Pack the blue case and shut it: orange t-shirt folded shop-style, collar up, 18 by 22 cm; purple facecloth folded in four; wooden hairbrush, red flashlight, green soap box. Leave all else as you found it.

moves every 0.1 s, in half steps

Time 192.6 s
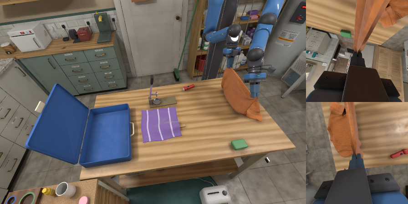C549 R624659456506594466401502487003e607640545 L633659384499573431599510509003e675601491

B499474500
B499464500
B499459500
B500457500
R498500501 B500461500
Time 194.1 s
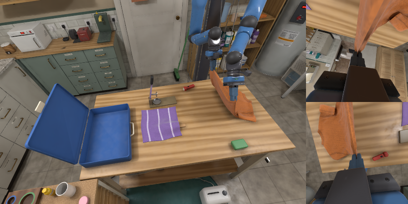C549 R594659452507594466401502487003e578640542 L603659381499573431599509509003e646601488

hold
hold
hold
hold
hold
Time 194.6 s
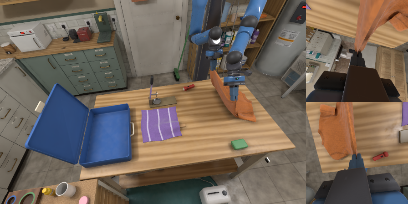C549 R595659453506594466401502487003e578640542 L604659381499573431599509509003e646601488

R498504501 L498504501
R500512500e500512500 L500512500e500512500
R501522502e500526500 L500522500e500526500
R501534502e500536500 L502534499e500536500
R500544500e499540503 L502544499e499536498
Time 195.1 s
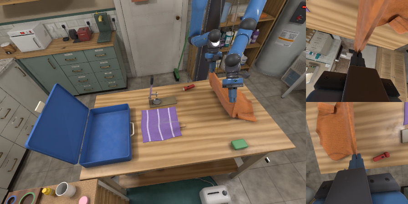C549 R595664453506594466401502487003e578645543 L603664382499573431599509509003e646606488

R500550500e498540505 L499550498e498534497
R500544500e499540503 L499544498e499536498
R499538503e501540502 L500538500e500538500
R499538503e501540502 L501538502e500538500
R501536502e500540500 L501536502e500538500
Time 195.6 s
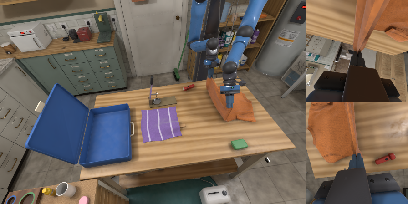C549 R594677452507594466401502487003e578656543 L603676381499573431599509509003e646617488

R501536502e500538500 L500538500e500538500
R500536500e500540500 L499536498e500538500
R500538500e500540500 L499536498e500540500
R501538502e500540500 L500538500e500540500
R501538502e500540500 L502540499e500538500
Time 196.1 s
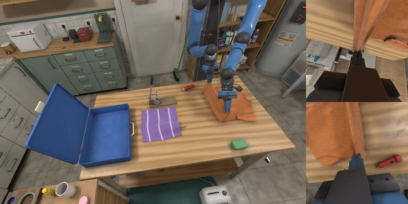C549 R595687452507594466401502487003e578667543 L603687381499573431599509509003e646628488

R501536502e500540500 L502538499e500540500
R500538500e500540500 L500538500e500540500
R500538500e500540500 L500538500e500540500
R499536503e500540500 L500538500e500540500
R499530503e501540497 L500530500e501542502
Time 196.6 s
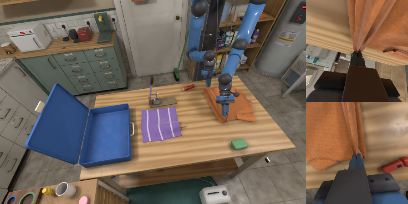C549 R595698452507594466401502487003e578678543 L603698381499573431599509509003e646639488

R500520500e502532495 L500520500e501536502
Le500516500
hold
hold
R499502503
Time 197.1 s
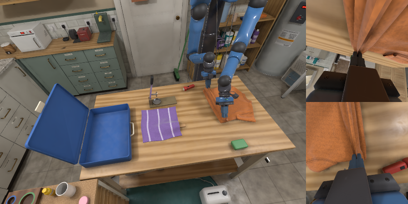C549 R595700452506594466401502487003e578682542 L603700381499573431599509509003e646643488

hold
hold
B500497500
B501488500
B502477500
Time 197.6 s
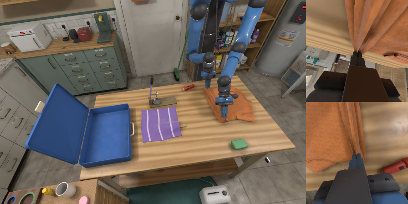C549 R593700452506594466401502487003e576682542 L602700381499573431599510509003e644644488

B503466500
B503457500
B503451500
B504448501
B504449501
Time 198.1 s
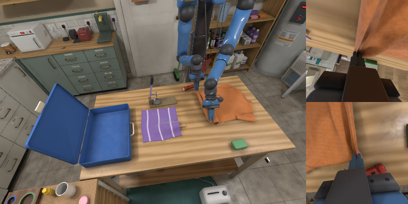C549 R569701447507594466401502487003e552682537 L577701376500573431599509509003e620644483

B504453500
B503460500
B502468501
B501479500
hold
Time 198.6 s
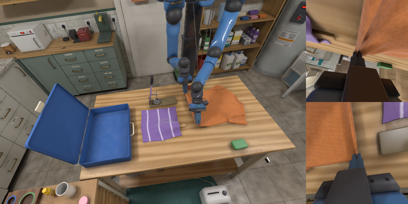C549 R548701443507594466401503487003e532682533 L557701372500573431599509509003e600643479

hold
hold
hold
hold
hold
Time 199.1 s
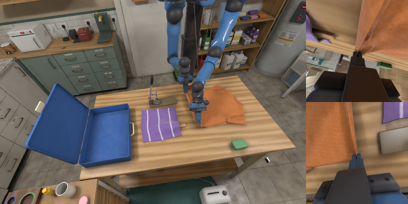C549 R550701443506594466401502487003e533682533 L559701372499573431599510509003e601644479

hold
hold
hold
hold
L500500500
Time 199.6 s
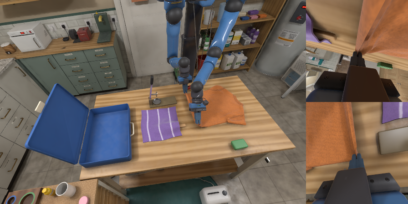C549 R549701443506594466401502487003e532682533 L558701372499573431599509509003e600643479

hold
hold
hold
R498504501500500500525 L500502500500500500525
R496508500 L497504499
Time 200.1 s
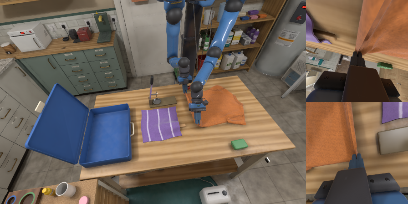C549 R549701443507594466401502487003e532682533 L558701372499573431599509509003e600643479

R496510500 L495506498
R495508498 L496506500
R496504500 L498504501
hold
hold
